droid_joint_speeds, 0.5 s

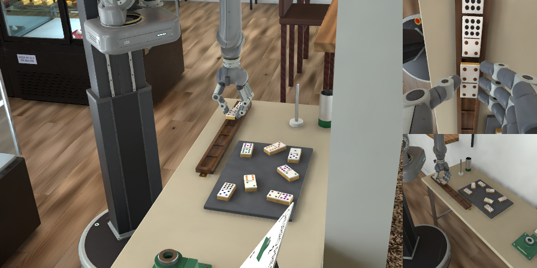R joints -64 53 1 128 26 -2 -3, 215 328 61, 0 0 -100, 73 68 0, 31, tips 0 -28 176, 30 26 178, 0 26 178, -30 26 178. Torso joints 946. Base. Camera 1799 -590 963, -79 39 -48, 47 88 -6

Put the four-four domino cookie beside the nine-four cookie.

[0.02, 0.02, 0.01, -0.01, -0.01, 0.00, -0.01, 0.90, 0.000, 0.000, 0.000, 0.000, 0.000, 0.000, 0.000, 0.000, 0.000, 0.000, 0.000, 0.000, 0.000, 0.000, 0.000, 0.000]
